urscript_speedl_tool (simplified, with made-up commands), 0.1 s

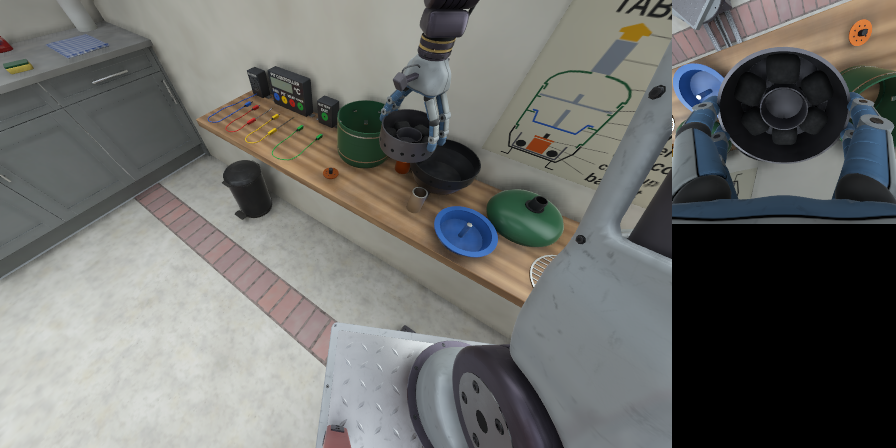R 180 323 504, 0 100 0, -62 0 79, 126, tips 18 -74 145, 18 73 146, -18 74 145, -18 -74 146. Camera 559, 0 82 57, 100 0 0

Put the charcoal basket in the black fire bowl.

speedl(in_tool([-0.195, -0.075, 0.027, -0.01, 0.00, -0.34]), a=5)
rq_move(18)
set_thumb([0.000, 0.000, 0.000])
set_index([0.000, 0.000, 0.000])
set_middle([0.000, 0.000, 0.000])
set_ring([0.000, 0.000, 0.000])
